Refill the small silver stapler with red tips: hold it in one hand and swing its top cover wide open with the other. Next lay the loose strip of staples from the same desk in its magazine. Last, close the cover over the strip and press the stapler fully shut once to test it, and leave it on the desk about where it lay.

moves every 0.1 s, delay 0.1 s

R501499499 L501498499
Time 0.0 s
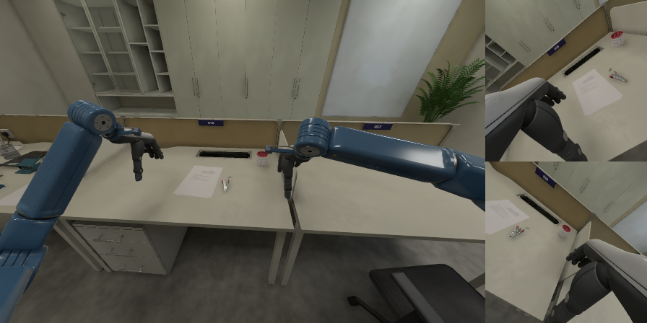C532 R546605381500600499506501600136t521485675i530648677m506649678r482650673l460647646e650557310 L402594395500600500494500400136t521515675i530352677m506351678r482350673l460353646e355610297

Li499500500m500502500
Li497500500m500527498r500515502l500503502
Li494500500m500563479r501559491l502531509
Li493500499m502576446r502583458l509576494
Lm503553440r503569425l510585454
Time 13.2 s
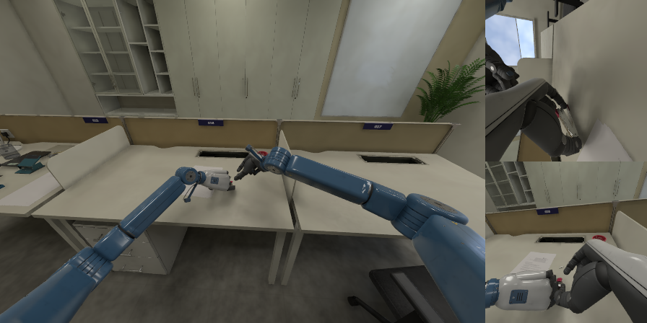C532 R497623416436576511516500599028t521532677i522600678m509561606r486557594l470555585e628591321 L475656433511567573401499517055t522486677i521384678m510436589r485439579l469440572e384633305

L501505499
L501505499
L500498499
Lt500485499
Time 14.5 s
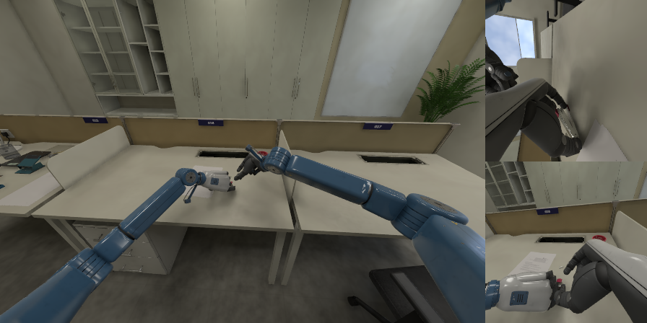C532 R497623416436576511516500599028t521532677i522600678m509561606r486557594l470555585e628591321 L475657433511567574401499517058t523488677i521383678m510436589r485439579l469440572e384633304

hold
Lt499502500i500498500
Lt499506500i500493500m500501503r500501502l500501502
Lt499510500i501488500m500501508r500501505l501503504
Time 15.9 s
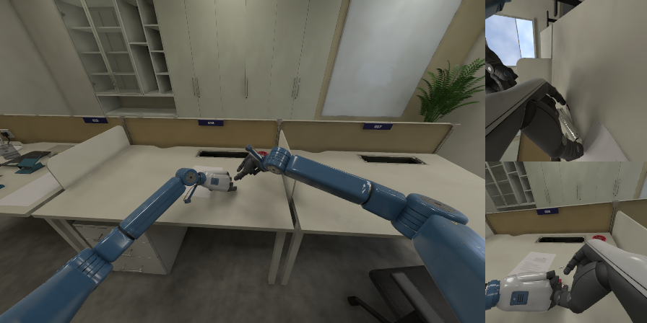C532 R497623416436576511516500599028t521532677i522600678m509561606r486557594l470555585e628591321 L475657433511567573401498517072t522497677i522370678m509438605r486443594l469444584e384633304

L500498499i500502500l501501502
L499488493t500496500i500505500
L498474486t500493500i500508500
L498465485499498499500t500490500i500510500
L500464488496496497500t500490500i500510500
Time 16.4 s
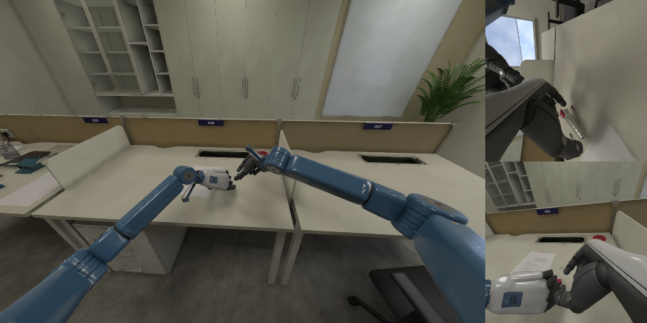C532 R497623416436576511516500599028t521532677i522600678m509561606r486557594l470555585e628591321 L474648429511567574401499516061t522490677i522379678m509438605r486443594l470444585e380631303

L501474495493492495500t500490500i500511496
L502486500490489493500t500491496i500511489
L502494503488488492500t500491490i501510484
L502494504488487492500t500490484i500504491
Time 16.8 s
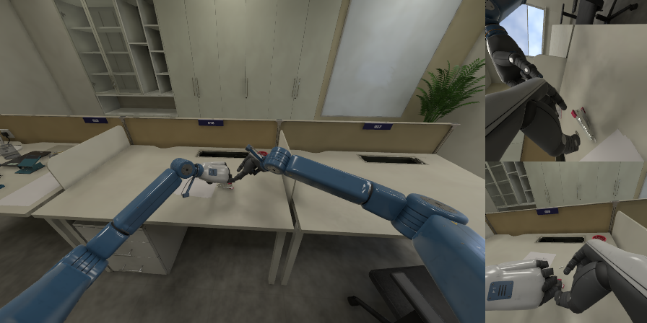C532 R497623416436576511516500599028t521532677i522600678m509561606r486557594l470555585e628591321 L474641429508576565400510501039t522477673i522395666m509438605r486443594l470444585e382630306

L502494503489487492500t500494487i501503491
L502494503490487492500t500497492i501503493
L501495505489487492500t501498495i500500499
L502496506489487492500t501496497i500501502m500500499r500499498l500500499
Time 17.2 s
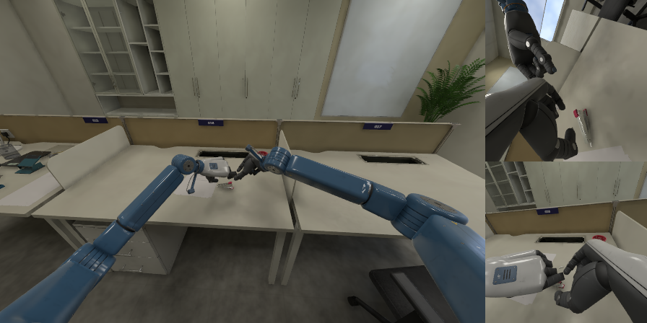C532 R497623416436576511516500599028t521532677i522600678m509561606r486557594l470555585e628591321 L474640430507585553404520479031t522470659i523398658m509438605r486443594l470444585e386631308

L502496506489487492500t500499497i500501498m501500500r500500499l500501500
L501496505489487492500t499500502i500502498r500500499l501500500
L502496506489487492500t500497501i501505497m500500497r500499497l501500498
L501498506489487493500t501500499i500499500m499500500r500500501l500500501
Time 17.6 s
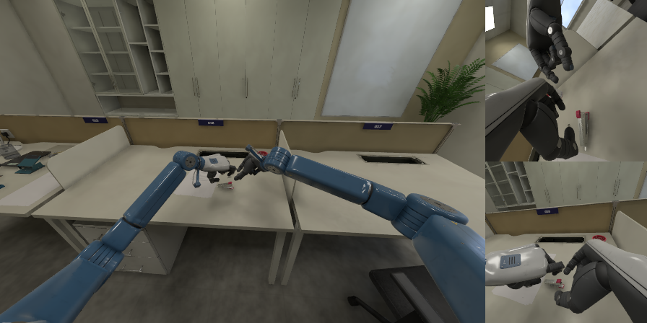C532 R497623416436576511516500599028t521532677i522600678m509561606r486557594l470555585e628591321 L475640432509593536415526455026t522467658i524402657m509438603r486443592l470444583e391632311

L501497506490487493500t501497497i500502498m499500500r500500499l500500499
L501497506490487492500t501501497i500497500m500500502r500500502l500500501
L501498505489487492500
L501499504489487492500
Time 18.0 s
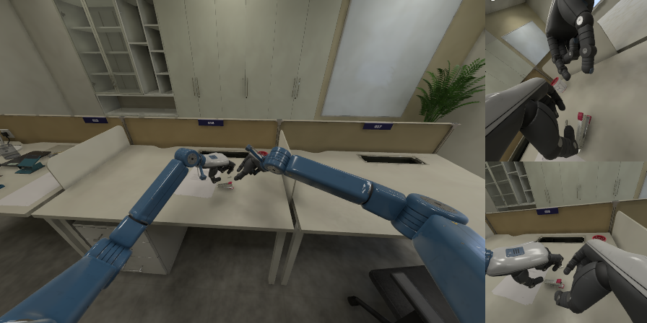C532 R497623416436576511516500599028t521532677i522600678m509561606r486557594l470555585e628591321 L476639434514596525427527438027t524467655i524399656m509438605r486443594l470445584e396632313

L501499504489487492500
L501499504490487493500
R501505506 L502500504489487493500
R502514514 L501502505489487492500
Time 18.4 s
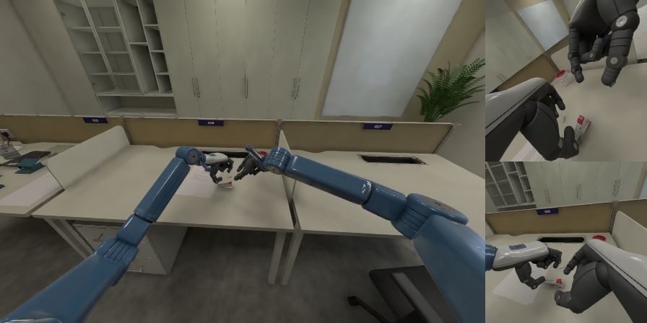C532 R497624417436576511516500599028t521532677i522600678m509561606r486557594l470555585e627591321 L477640435522597512443523421028t524467654i524399656m509438605r486443594l470445584e401633315

R503522522 L502503505489487492500
R504525526 L503505503489487493500
R503528526 L502505502490487493500
R499530524 L502507500490487492500
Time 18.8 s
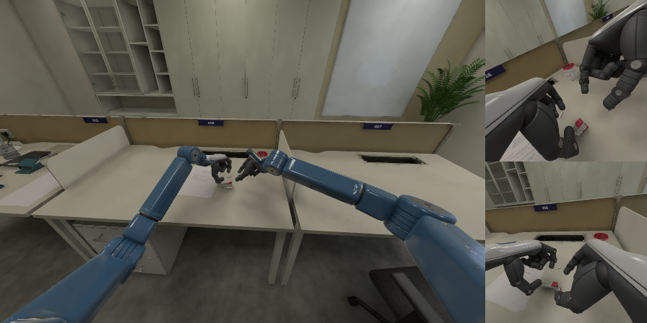C532 R498635427436576510516500599028t521532677i522600678m509561606r486557594l470555585e623595323 L478642437533594501462514409028t524467654i524399656m509438605r486443594l470445584e405634316

R493532518 L503508499489487492500
R486533512 L503508499489487492500
R486527506 L502505499491490494500
R488518502 L502504499494493496500
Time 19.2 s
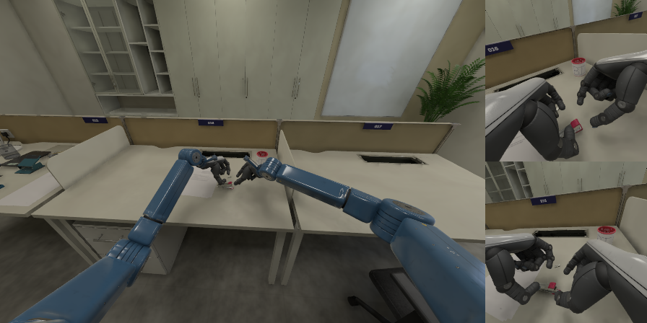C532 R493649434436576510516500599028t521532677i522600678m509561606r486557594l470555585e615600324 L479646436545589493481502402028t524467654i524399656m509438605r486443594l470445584e409637315

R495508501 L501500499497496499500
hold
L500498499
hold
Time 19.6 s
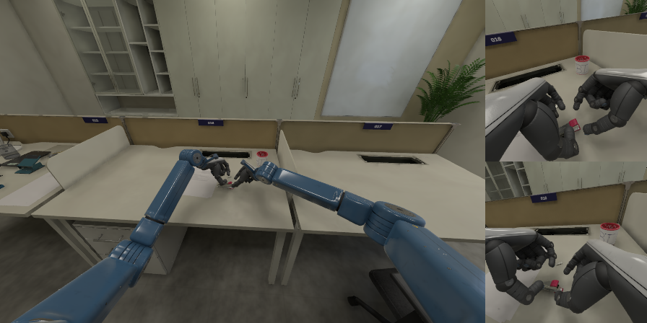C532 R492650434436576511516500599028t521532677i522600678m509561606r486557594l470555585e613602324 L480646436546588492484500401028t524467654i524399656m509438605r486443594l470445584e410637315

hold
R499500498500501501500
R497501497
R496503497
R496503498500501500500
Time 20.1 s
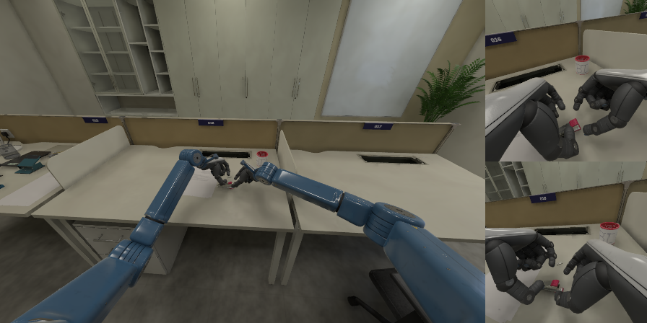C532 R491651433435576511517500599028t521532677i522600678m509561606r486557594l470555585e612603324 L480646436546589492484500401028t524467654i524399656m509438605r486443594l470445584e410637315

R496503498
R496502497500501500500
R496502497500501500500
R496502498500501500500
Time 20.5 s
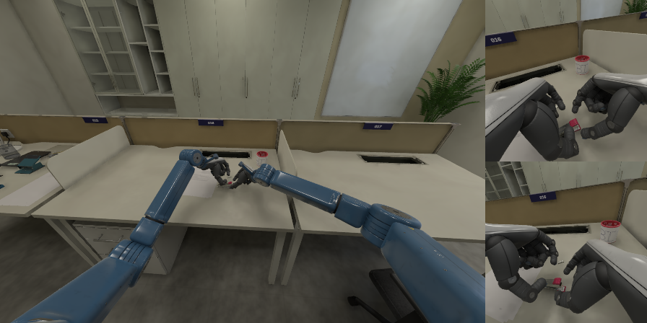C532 R489653433436576512518500598028t521532677i522600678m509561606r486557594l470555585e611605324 L480646436546589492483500401028t524467654i524399656m509438605r486443594l470445584e410637315

R495503498500501500500
R496503498500501500500
R497503497500501500500
R498503498
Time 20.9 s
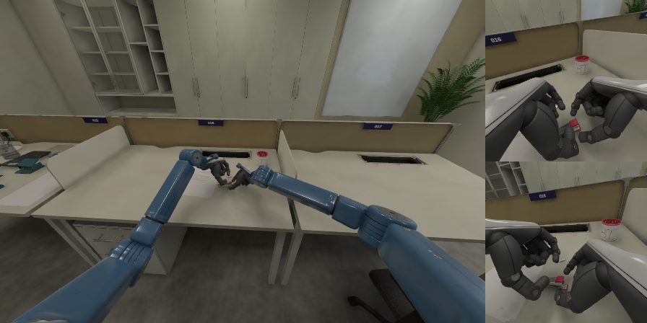C532 R487655432436576513520500598028t521532677i522600678m509561606r486557594l470555585e609606324 L480646436546589492484500401028t524467654i524399656m509438605r486443594l470445584e410637315

R498504498500501500500
R499505498
R499505498
R499504499
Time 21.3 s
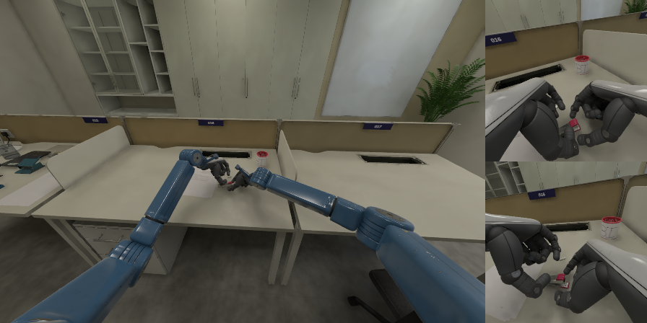C532 R487657432436576513521501598028t521532677i522600678m509561606r486557594l470555585e608608324 L480646436546589492484500401028t524467654i524399656m509438605r486443594l470445584e410637315

R500504499
R500504499
R501505499
R500504499
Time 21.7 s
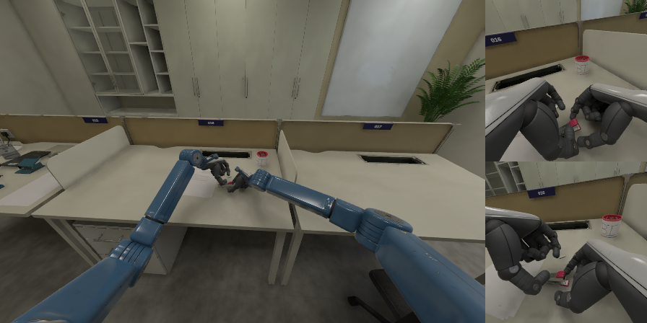C532 R486659432436576513521500598028t522532677i522600678m509561606r486557594l470555585e608609324 L480646436546589492484500401028t524467654i524399656m509438605r486443594l470445584e410637315

R500499499
hold
R500499499t498500500
hold
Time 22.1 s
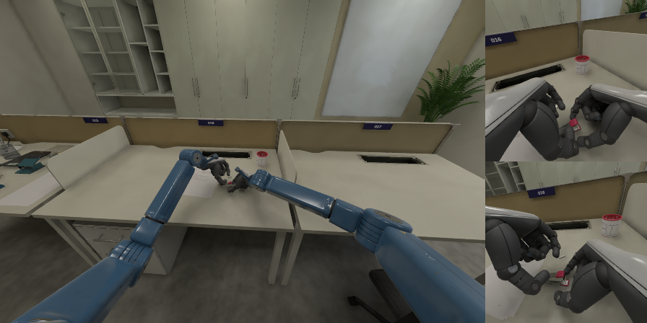C532 R486659432436576513521501598027t522532677i522601678m509561606r486557594l470555585e608609324 L480646436546589492484500401028t524467654i524399656m509438605r486443594l470445584e410637315

hold
hold
R500499501501500500500t498501500i499499500 L503507498500499500500t500497500i500501500
R500498503t499504500i499496500 L506515497500498500500t500494500i500504500
Rt499506500i499495500 L508519497t500493500i500505500
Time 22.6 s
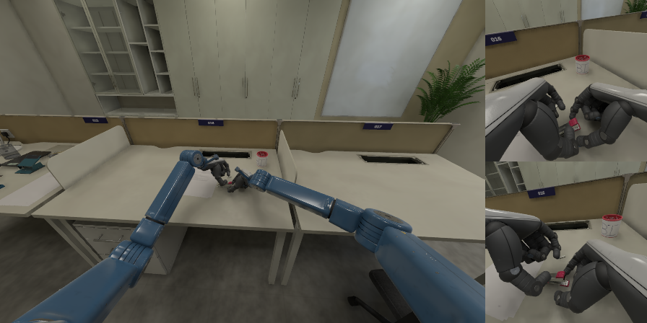C532 R486659433436576514521500598026t522533677i521600678m509561605r486557594l470555585e607609324 L481649436546589493485500401024t524465654i524400656m509438605r486443594l470445584e411639314

R500499500i500494500 L507517498500498500500i500505500
Rt499505500i500494500 L505513498i501505500
Rt499505500i500493500 L504508498501499500500i501505500
Rt499505500i500493500 L502503498t501499500i501505500
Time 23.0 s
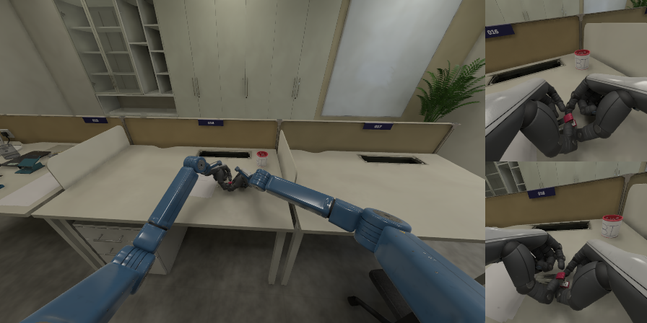C532 R486659433436576514521500598016t522539677i521592679m509561605r486557594l470555585e607609324 L483655436546588494487500401016t524460654i525407657m509438605r486443594l470445584e412641312

Rt500505500i501493500 Lt500498500i500505500
Rt500506500i501493500 Lt500498500i500505500
Rt500506500i501493500 Lt500497500i500505500
Rt499507499i500493499 Li500505500
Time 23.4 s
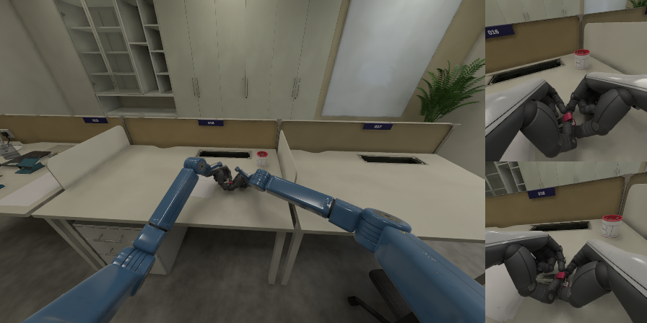C532 R486659433436576514521500598008t522544677i522584679m509561606r486557594l470555585e607609324 L483656436546588494487500401010t524456654i525413656m509438605r486443594l470445584e412642311

Rt499507499i501493499 Lt500498501i500505500
Rt499507499i501493499 Lt500497501i500505500
Ri500499500 Lt500502500i500505500
Rt499506500i500501500 Lt500501500i500501500
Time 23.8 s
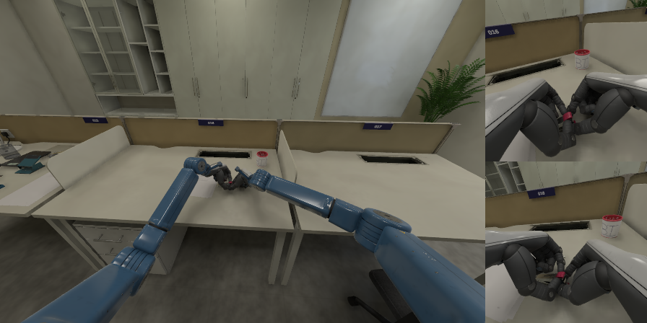C532 R486659433436576514521500598000t522549677i523579679m509561606r486557594l470555585e607609324 L483656436546588494487500401004t524454654i526418657m509438605r486443594l470445584e412642311

Rt500505498i501494498l501500499 L501500499t501494498i501505497m500500498r500500498l500500498
Rt501515495i503483494m500500496r500501497l501501497 Lt502486495i502511494m500500495r500500496l501500496
Rt502524490i505473489m500499495r500500496l501500496 Lt502483493i503515492r500500496l501499496
Rt501520493i504478491m500500495r500500496l501500496 Lm500500495r500500496l501499496
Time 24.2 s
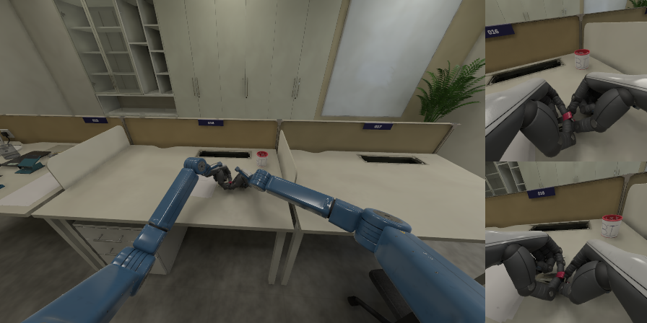C532 R486659433436576514521500598000t523554676i524577678m509561602r486558591l470556582e607609324 L483656436546588494487500401002t524452653i526420655m509438601r486443590l470444581e412642311

Rt501520493i503477491m500500495r500500496l501501496 Lt502483493i503515492m500500496r500500496l501499496
Rt501522492i502474489m500500495r500500496l501501496 Li503515493m500500496r500500496
Rt503525490i505472487m500500496r500501496l500501497 Lm500500496r500499496l500499497
Rm500500496r500501496l500501497 Lt502482492m500500496r500499496l500499497
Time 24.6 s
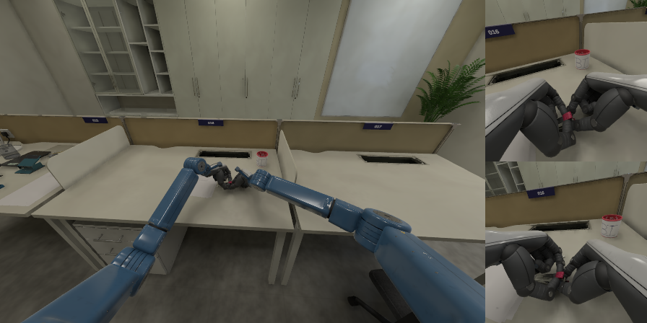C532 R487659433436576514521500598000t524555675i529576678m509561596r486557586l470557578e607609324 L483656436546588494487500401002t525453654i527421655m509438596r486443585l470443577e412642311

Rm500500496r500501496l500501497 Lm500500496r499499496l500499497
R499497499i505473488m500500496r499501496l500501497 L501499499m500500496r499499497l500499497
R499494499m500501496r499501497l500501497 L501495500
R500489498 L501491500m500498498r500498498l500499499
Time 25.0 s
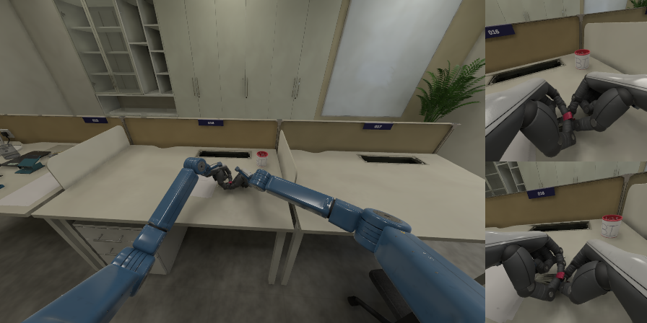C532 R486658433436576514521500598000t521554675i523576678m509562591r486558581l469559574e607609324 L483655436546588494487500401002t524452654i528421656m509438591r486442581l469441573e412642311

R500485498m500502498r500502498 L501486499
R499483498 L500483499500500500500
R499484498 L499482500m500500499r499498499
R500488499 L498482500
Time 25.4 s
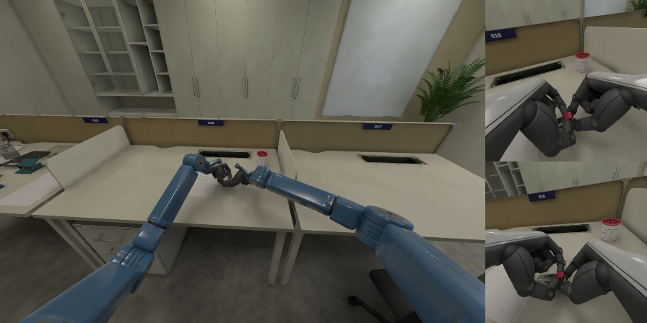C532 R486653433436576514521500598000t522555675i523576678m509564589r486560580l469559573e608606325 L482649435546588494487500401003t524452654i528421656m509436589r486440580l469441573e412640313

R500492499 L497483501
R500494499 L495484501
L493484501
R501500498 L491485501
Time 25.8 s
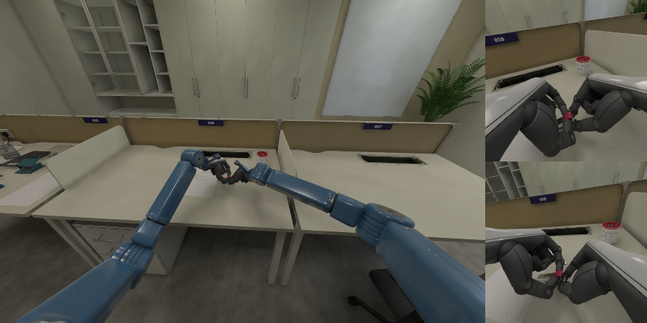C532 R486650433436575514521500598000t522554675i523575678m509564589r486560580l469559573e608605325 L481644436546588494487500401002t524452654i527420656m509436589r485439580l469441572e411638314

L493489501
hold
R502499499
hold
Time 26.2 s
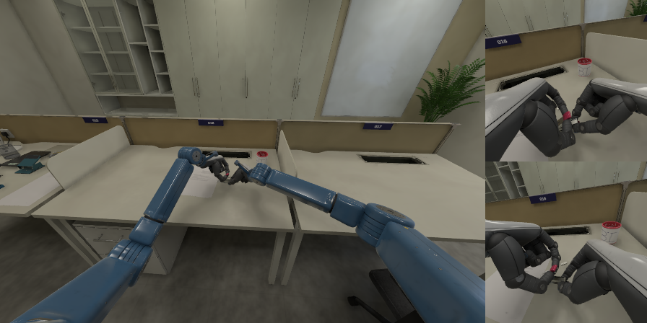C532 R486650433436575514521500598000t522554675i523575678m509564589r486560580l469559573e608605325 L479642436547588494487500401002t524452654i528420657m509436589r485439580l469441572e410637315

Rt503522491i504476489r499501499l500501500 L499496500t504484493i501514492
R503499499t503518493i504479491 L493492500t504487494i501512493
R504499499t499514495i498481492 L486487501t503488495i501510495
Rt495511497 L478486503t501489495i501508496
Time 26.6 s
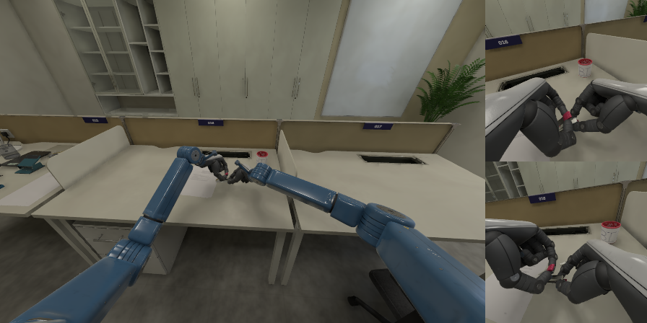C532 R486650433436575513521500598000t525555675i527577678m509564589r485561579l469560572e609605325 L477640436547588494487500401003t525452654i526420657m509436589r485439580l469441572e408636315

Rt500510497i499484494 L474487503500500501500t501490496i501508496
R502500499t502510497i502489496 L471492503t500491496i501507496
R501501499t502508497i501493497m500500499 L469498503
R501502499t501503499i500497499 L470505503t501495498i501505497
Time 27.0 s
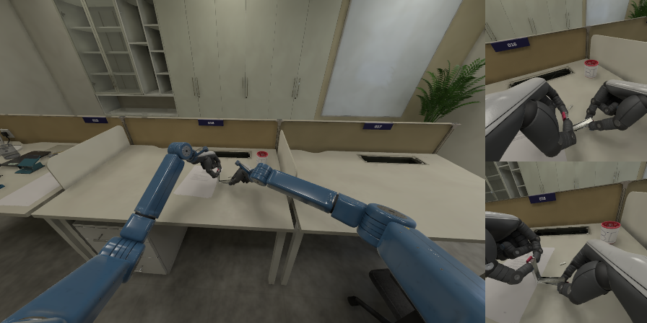C532 R487651433436576514521500598000t523552676i524575677m509564589r485561579l469560572e609605325 L465637438546589494487500401003t525452654i526419657m509436589r485439580l469441572e403633316

R501504499m500500501r500500501l501499500 L472512503t501494498
R501507499l501499501 L475519502t501493498i501506497
R501509499t501505499m500500502r500500501 L479524501t500492497i501507496
R501510499t501504499r500500501 L485524501t500493497
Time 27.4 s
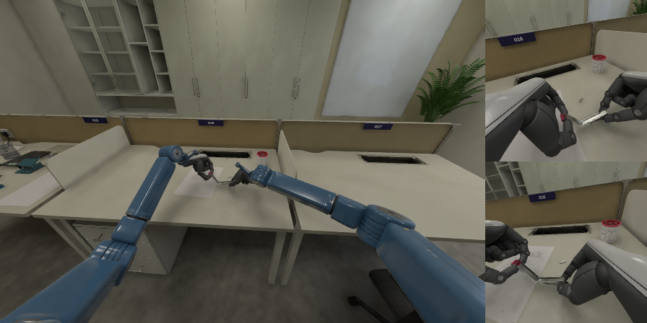C532 R487654433436576514521500598000t523551676i523576678m509564590r486560580l469559573e609606325 L454645439546588494487500401003t526452654i526419657m509436589r485439580l469441572e398635312

R501511499m500499502l501499501 L489523501
R501510499t500504499r500500501 L494519499
R501506499t500506498i501495498 L496513499
R501503499t500504499i501496499m500500499r500500499l500501500 L499507499
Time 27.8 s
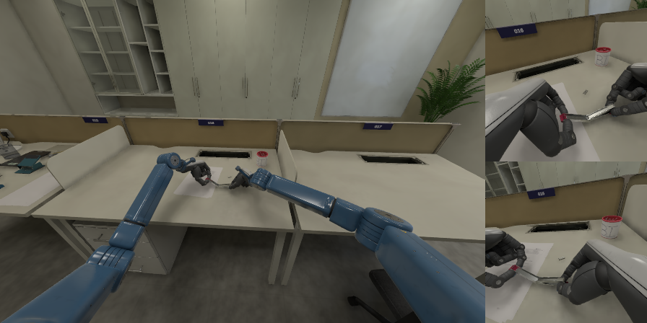C532 R487658433436576514521500598000t523551676i523576678m509563592r486560582l469558574e608608324 L450653440546588494487500401003t526452654i526419656m509436589r485439580l469441572e398637310

R501502499r500500499 L500504499
Rm500501500r499500500l501500500 L501502499
Rt500505499m500500501r500500501
Rt500504499
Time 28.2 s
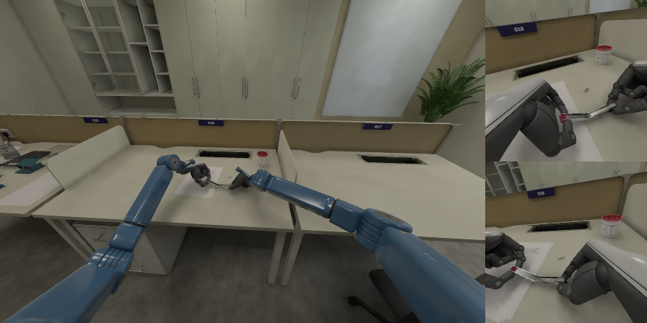C532 R487659433436576514521500598000t524551676i524576678m509563592r486560582l469558574e608609324 L450655440546589494487500401003t525452654i526419656m509436589r485439580l469441572e398637310

Rt499505499i500496498
Rt500507498i501494497m500500499r500500499 Lt500495498i501505498
Rt500508497i501493497m500501498r500501498l500501499 Lt500498499i500502499
Rt500509497i501492497 Lt500501500i500499500
Rt500510497i501490497m500500498l500501499
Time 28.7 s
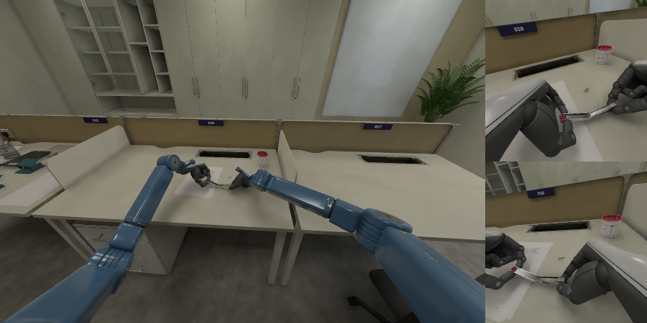C532 R487659433436576514521500598000t523552676i524576677m509564591r486561581l469559573e608609324 L450655440546589494487500401004t525453654i526419656m509436589r485439580l469441572e398637310

Rt500506499i501494499r499501499l500500499 Lt500501500i500499500
Rt500507498i501493498
Rt500506499i501494498 Lt501503500i500497500
Rt500508498i501493497r500500499 Lt500507500i499491499m500501505r500502503l501502503
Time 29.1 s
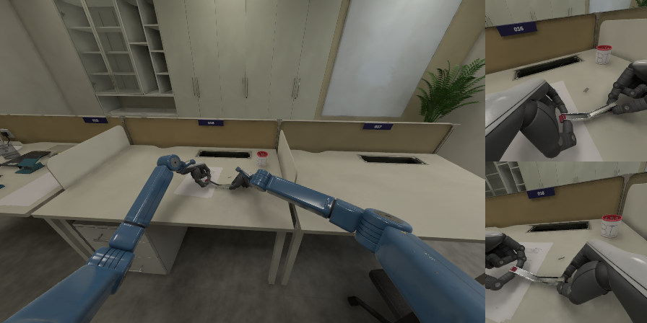C532 R487659433436576514521500598000t523552676i523575678m509564589r485561580l468559572e608609324 L450655440546589494487500401006t525454654i526417657m509436589r485439580l469441572e398637310

Rt500506498i501494498 Lt499508501i498490500m500501508r501504505l501503504
Rt500507498i501493498 Lt499504500i499494500m500501508r500503509l501503508
Rt500509497i502492497 Lt499500500m500500509r501500506
Rt499507498i501493497 L501498499t500498500m500500508r500500504l501501505
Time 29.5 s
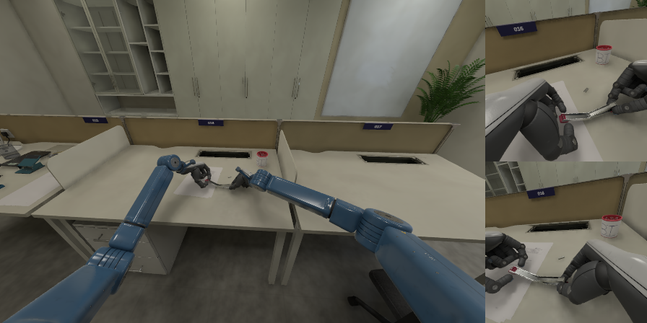C532 R487659433436576514521500598000t523552676i524575678m509564589r486561579l468559572e608609324 L450655440546589494487500401017t524461654i524408656m509438599r486442588l469444580e398637310

Rt500508498i501492497 L500496499m500500506r500500503
Rt500510497i501490497 L495484500r499500503l500500503
L491470502500499500500m500500502r500500503l500500502
Ri502490496 L498465506500495502500r500500503l500500502
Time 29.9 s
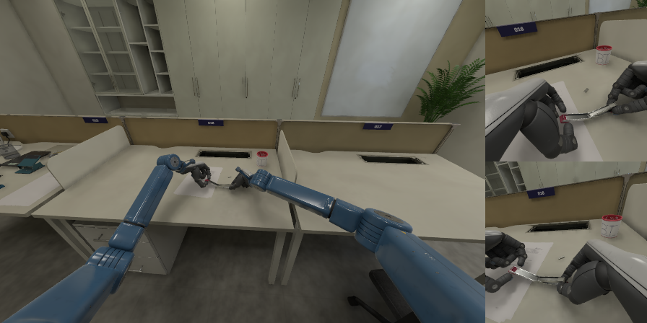C532 R487659433436576514521500598000t523552676i523575678m509564589r486561579l468559572e608609324 L449651440546589494487500401016t524460655i524407656m509438604r486442591l469445583e396635311

L510471510500491503500r500501502
L521481513499486505500
Rt499506498i500494498 L526488514499483506500
Rt499508498i501493498 L529493514499482506500
